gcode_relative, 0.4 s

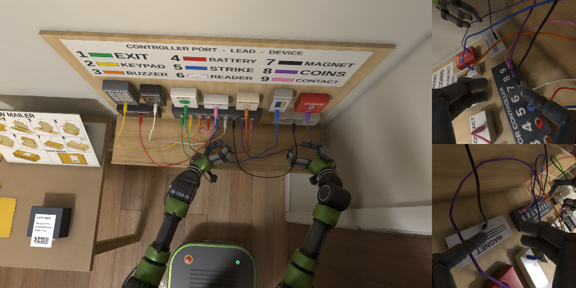R 648 -284 157, 65 64 -41, -50 77 40, 49, tips 0 -34 130, 12 32 131, -12 32 130. L 646 -40 150, 69 -73 -3, 39 40 -83, 51, tips 0 36 129, 12 -32 131, -12 -32 131. Base. Camera 394 -37 1268, 22 3 -98, 5 -100 -2

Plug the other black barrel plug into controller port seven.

T1 G91 G1 X-38.9 Y3.7 Z19.9 A-1.7 B0.0 C-0.3 S48.6
T2 G91 G1 X-40.1 Y4.8 Z18.8 A0.0 B0.0 C0.0 S48.6
T2 M100 (thumb) 0.0 -1.2 0.1
